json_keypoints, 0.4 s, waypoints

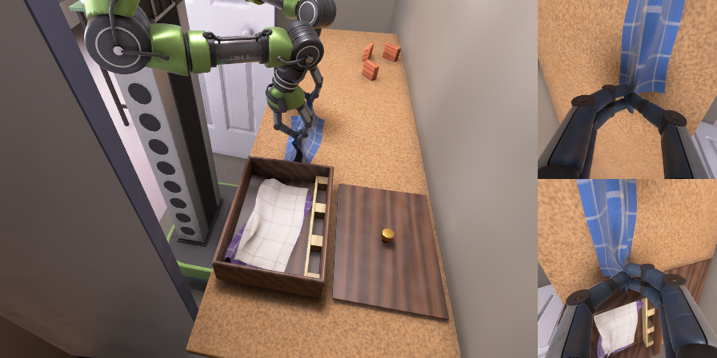R 298 -116 919, 33 0 -94, 94 1 33, 0, tips 0 -7 142, 12 7 144, -12 6 144. L 308 68 920, 32 1 -95, -95 0 -32, 0, tips 0 6 143, 12 -5 145, -12 -5 145. Base. Camera 354 -759 1451, -14 66 -74, 98 20 0
{"right": {"points": [259.0, -115.9, 1032.4, 288.9, -115.6, 915.7, 307.8, -115.5, 922.3], "thumb": [0.0, -7.3, 142.0], "index": [11.5, 6.6, 144.5], "middle": [-11.5, 5.6, 144.2]}, "left": {"points": [269.2, 67.2, 1033.4, 298.6, 67.7, 916.6, 317.5, 67.8, 923.1], "thumb": [0.0, 6.5, 142.7], "index": [11.5, -5.0, 144.9], "middle": [-11.5, -5.3, 145.2]}, "base": [0.0, 0.0, 0.000]}

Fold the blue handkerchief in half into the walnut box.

{"right": {"points": [273.4, -119.9, 1099.1, 323.4, -119.3, 989.5, 341.2, -119.2, 999.5], "thumb": [0.0, -0.6, 139.0], "index": [11.5, -0.3, 141.5], "middle": [-11.5, 0.4, 142.0]}, "left": {"points": [279.3, 67.2, 1100.3, 328.8, 67.7, 990.5, 346.3, 67.8, 1000.2], "thumb": [0.0, -2.4, 138.7], "index": [11.5, 1.6, 141.7], "middle": [-11.5, 3.5, 141.2]}}
